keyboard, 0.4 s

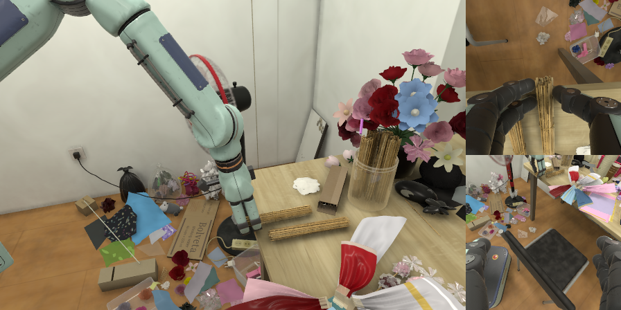R -363 315 -77, 44 66 61, 84 -7 -54, 152, tips 0 -92 177, 15 90 178, -15 90 178. L -6 571 558, 17 99 3, -18 0 98, 23, tips 0 25 177, 15 -21 179, -15 -21 179. Camera 1346, -4 56 83, 100 8 0

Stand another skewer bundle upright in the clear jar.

L> d1 r8 w1 x17 thumb 0 -17 -8 index 0 12 -6 middle 0 11 -6
